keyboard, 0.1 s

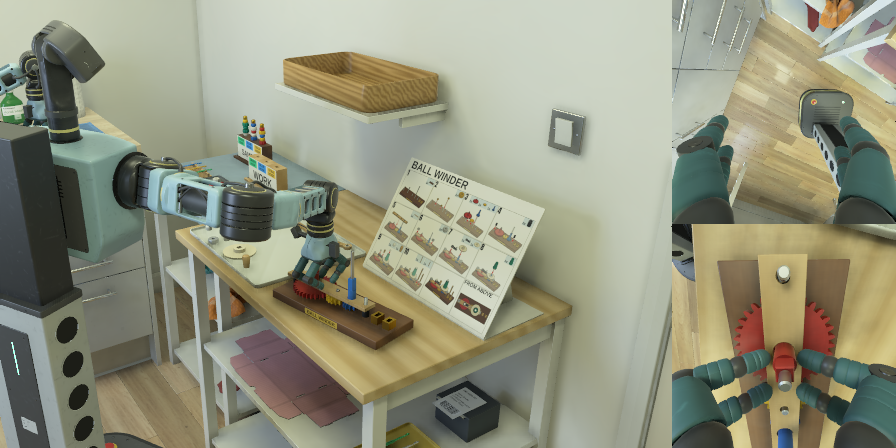R -33 775 1430, 1 100 -1, 70 0 72, 22, tips 19 -19 109, 19 19 109, -19 19 109, -19 -19 109. L -778 574 1843, 0 100 0, 88 0 -47, 112, tips 19 66 131, 19 -66 131, -19 -66 131, -19 66 131. Base. Camera 1620, 0 40 92, 100 0 0

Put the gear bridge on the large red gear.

R> z7 thumb 0 -2 0 index 0 2 0 middle 0 2 0 ring 0 -2 0
